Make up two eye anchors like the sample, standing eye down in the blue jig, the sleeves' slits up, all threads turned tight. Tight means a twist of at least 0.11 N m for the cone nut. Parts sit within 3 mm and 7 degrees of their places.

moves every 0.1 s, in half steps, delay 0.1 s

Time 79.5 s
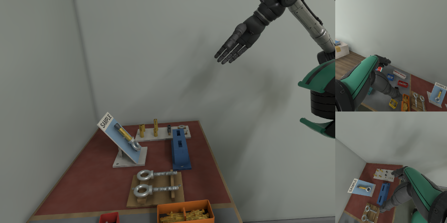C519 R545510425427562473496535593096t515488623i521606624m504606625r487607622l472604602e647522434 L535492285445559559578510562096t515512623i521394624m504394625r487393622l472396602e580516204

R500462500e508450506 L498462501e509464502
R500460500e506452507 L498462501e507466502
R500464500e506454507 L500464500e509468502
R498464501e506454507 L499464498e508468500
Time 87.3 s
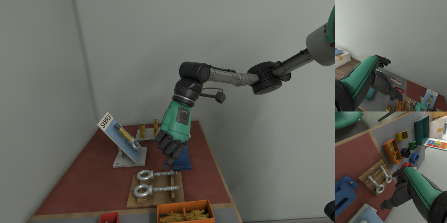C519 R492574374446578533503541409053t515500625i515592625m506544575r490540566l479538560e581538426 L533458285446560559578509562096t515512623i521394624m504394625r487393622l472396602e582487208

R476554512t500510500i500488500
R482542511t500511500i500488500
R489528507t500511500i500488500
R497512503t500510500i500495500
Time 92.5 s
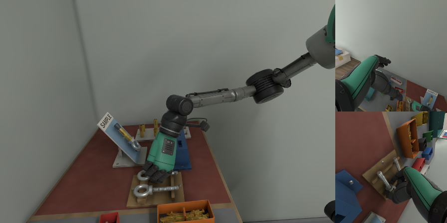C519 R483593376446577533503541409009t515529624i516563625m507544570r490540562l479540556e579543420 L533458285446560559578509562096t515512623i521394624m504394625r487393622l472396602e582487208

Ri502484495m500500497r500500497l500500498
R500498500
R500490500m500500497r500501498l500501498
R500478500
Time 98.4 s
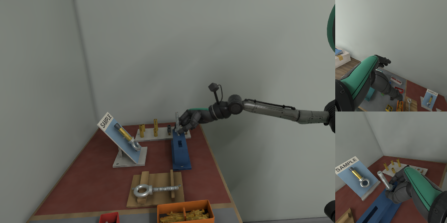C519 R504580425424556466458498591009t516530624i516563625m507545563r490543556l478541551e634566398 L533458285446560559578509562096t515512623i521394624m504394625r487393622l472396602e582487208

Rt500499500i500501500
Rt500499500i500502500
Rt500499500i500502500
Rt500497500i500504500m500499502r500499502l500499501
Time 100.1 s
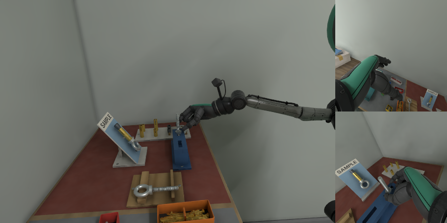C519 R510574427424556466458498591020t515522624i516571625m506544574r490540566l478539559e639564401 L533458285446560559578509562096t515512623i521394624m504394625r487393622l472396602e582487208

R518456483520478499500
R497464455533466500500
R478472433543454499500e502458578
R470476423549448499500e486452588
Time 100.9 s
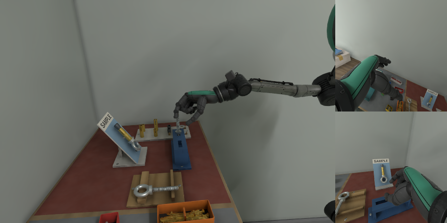C519 R507563405445576466419461543020t515522624i516571625m506544574r490540566l478539559e634546430 L533457285446560559578509562096t515512623i521394624m504394625r487393622l472396602e582487208

R465476412551444499500
R464476410551444499500
R468482415552446501500
R473492427552448501500e399428526
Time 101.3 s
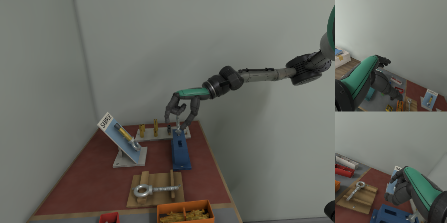C519 R500559387457587477411454493020t515522624i516571625m506544574r490540566l478539559e614528444 L533458285446560559578509562096t515512623i521394624m504394625r487393622l472396602e582487208

R478504438551448499500e419476500
R483514442551446499500e430508485
R488526445551444499500e436520477
R489534449552444501500
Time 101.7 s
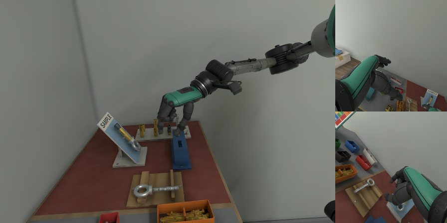C519 R497561376463593496422466447020t515522624i516571625m506544574r490540566l478539559e599526442 L533458285446560559578509562096t515512623i521394624m504394625r487393622l472396602e582487208

R489536449550444501500
R489538451551444499500
R491536451551444499500
R492536453551444499500
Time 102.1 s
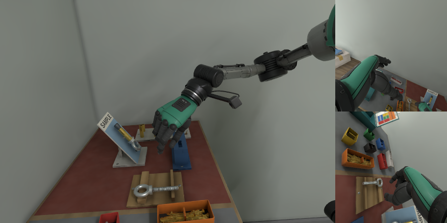C519 R494569367461591515450493413020t515522624i516571625m506544574r490540566l478539559e586531434 L533458285446560559578509562096t515512623i521394624m504394625r487393622l472396602e582487208

R494538452552446501500
R492540454552446501500
R492540461548452500500
R487540472537460501500
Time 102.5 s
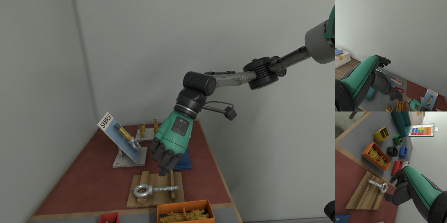C519 R492577358452583530486527405020t515522624i516571625m506544574r490540566l478539559e574534424 L533458285446560559578509562096t515512623i521394624m504394625r487393622l472396602e582487208

R484538486525472500500
R485530498512486499500
R490518503504496501500
hold
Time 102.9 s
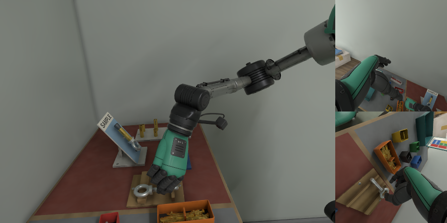C519 R489584356447578534502542409020t515522624i516571625m506544574r490540566l478539559e570535419 L533458285446560559578509562096t515512623i521394624m504394625r487393622l472396602e582487208

R501502502500500500500
hold
hold
hold
R498502501
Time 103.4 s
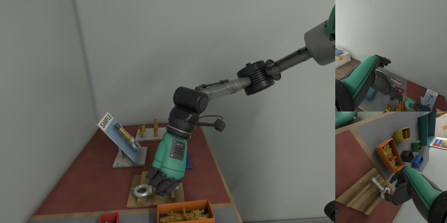C519 R489584356447578535502542409020t515522624i516571625m506544574r490540566l478539559e570536419 L533458285446560559578509562096t515512623i521394624m504394625r487393622l472396602e582487208

R497506503
R491514506500498500500
R488522509
R485528512
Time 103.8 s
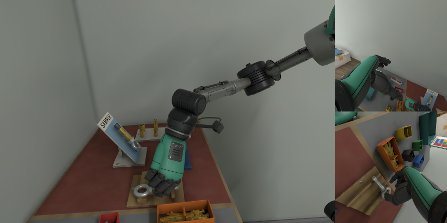C519 R487587357447578534503542409020t515522624i516571625m506544574r490540566l478539559e570536419 L533458285446560559578509562096t515512623i521394624m504394625r487393622l472396602e582487208

R483528513
R483526513
R486520510
R491514506
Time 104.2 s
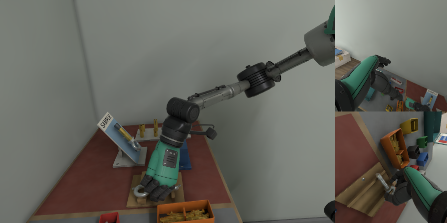C519 R484592360447578534503542409020t515522624i516571625m506544574r490540566l478539559e570537417 L533458285446560559578509562096t515512623i521394624m504394625r487393622l472396602e582487208

R497506503
R498502501
hold
Ri499501500
Ri499502500
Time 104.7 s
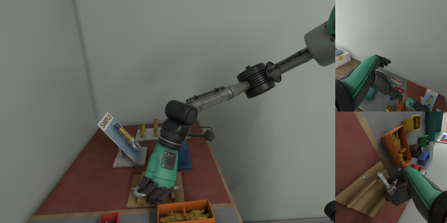C519 R483593360447578534503542409020t515522624i515571625m506544574r490540566l478539559e570537417 L533458285446560559578509562096t515512623i521394624m504394625r487393622l472396602e582487208

Rt500502500i500499500
Rt500504500i500496500
hold
Rt500503500i500496500
R500500500t500503500i500496500
Ri500496500
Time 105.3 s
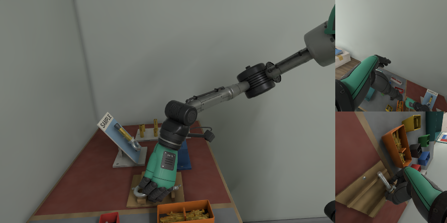C519 R483593360447578534503542409014t515526624i515567625m506544574r490540566l478539559e570537417 L533458285446560559578509562096t515512623i521394624m504394625r487393622l472396602e582487208

Rt500503500i500496500
Rt500503500i500495500
Rt500501500i500497499
Rt500508498i501491497m500500498r500500498l501500499
Rt501516495i502485494m500500497r500500497l501500497
Rt501518494i502483494
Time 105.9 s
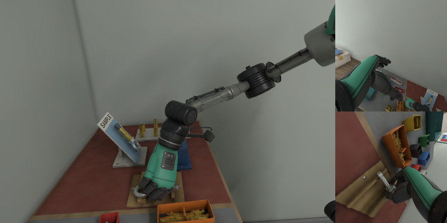C519 R483593360447578534503542409010t515528624i515563625m506544573r490540565l479539559e570537417 L533458285446560559578509562096t515512623i521394624m504394625r487393622l472396602e582487208

Rm500500497r500500497l501500498
Ri503483495m500500497r500500497l500500498
Ri503483494m500500497l500500498
Rt501517495m500500497r500500497l500500498
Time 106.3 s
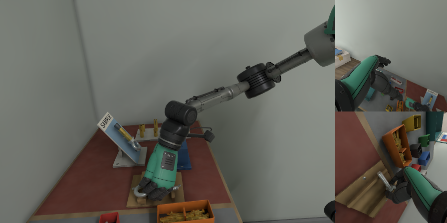C519 R483593360447578534503542409009t515529624i515562625m506544569r490540561l479540555e570537417 L533458285446560559578509562096t515512623i521394624m504394625r487393622l472396602e582487208

hold
R500498500m500500497r500501497l500501498
R500488500
R501476502m500500497r500501498l500501498
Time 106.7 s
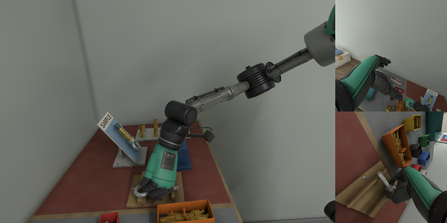C519 R483593360447578534503542409009t515529624i516562625m506544565r490541558l479540553e570537417 L533458285446560559578509562096t515512623i521394624m504394625r487393622l472396602e582487208

R501458502496502501500
R503448503492508500500
R506444509479522499500m500501499r499501499l500501499
R510450516467534498500
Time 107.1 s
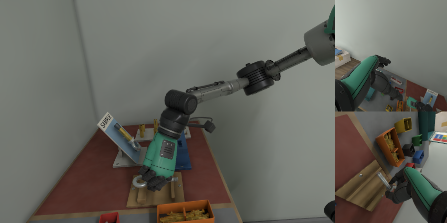C519 R484584361449580532497535407009t515529624i516562625m506544563r490541557l478541551e571535420 L533458285446560559578509562096t515512623i521394624m504394625r487393622l472396602e582487208

R512458524454544500500
R513464526448550499500
R513466528446554500500
R513466528446556500500
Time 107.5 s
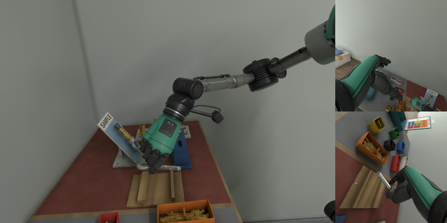C519 R487576365458589519464503407009t515529624i516562625m506545563r490542556l478542551e581535429 L533458285446560559578509562096t515512623i521394624m504394625r487393622l472396602e582487208

R516466529446554500500
R515468527446554500500
R516468529446554500500
R516470529446554500500
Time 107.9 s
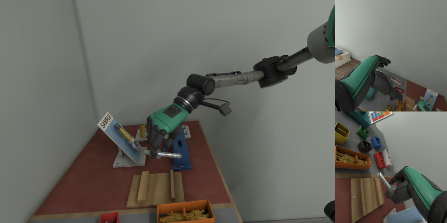C519 R490570370462593499432471432009t515529624i516562625m506545563r490542556l478542551e593534436 L533458285446560559578509562096t515512623i521394624m504394625r487393622l472396602e582487208

R518472528446554498500
R518478530446554498500
R520486536446556498500
R522494544446556500500
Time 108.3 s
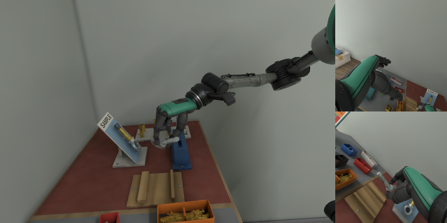C519 R493565375459588478414454477009t515529624i516562625m506545563r490542556l478542551e606541435 L533458285446560559578509562096t515512623i521394624m504394625r487393622l472396602e582487208

R523500550446556500500
R524504552446556498500
R523506550446556498500t503518495r500501499
R525506547446556498500
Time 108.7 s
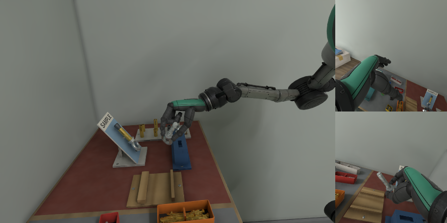C519 R497564385448577464415456528010t515529624i516562625m506545563r490542556l478542551e623557420 L533458285446560559578509562096t515512623i521394624m504394625r487393622l472396602e582487208

R525506547448556497500
R524506545446554498500
R524506543446554500500e526534388
R523508541448554499500e518520419
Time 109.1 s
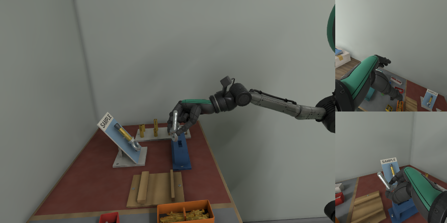C519 R502565395434563460434476571009t515529624i516562625m506545563r490543556l478542551e632567397 L533458285446560559578509562096t515512623i521394624m504394625r487393622l472396602e582487208

R520508538454548498500e513508453
R515514535460538498500e509504479
R509512525475524500500e506500498
R504512515487512499500e504498507
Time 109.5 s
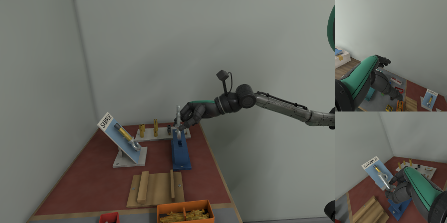C519 R505567402423553464456498590009t515529624i516562625m506545563r490543556l478542551e634568392 L533458285446560559578509562096t515512623i521394624m504394625r487393622l472396602e582487208

R500506506e502498508
hold
hold
hold
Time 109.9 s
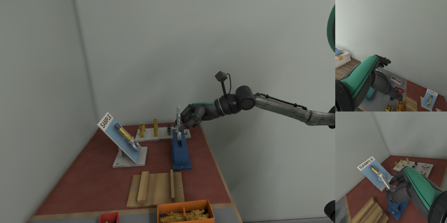C519 R505568403423553464458500591009t515529624i516562625m506545563r490543556l478542551e634567393 L533458285446560559578509562096t515512623i521394624m504394625r487393622l472396602e582487208

hold
R500500500e500498508
R502502499501500498500e502496516
R502508499e503494520
R501514498501500498500e505494517
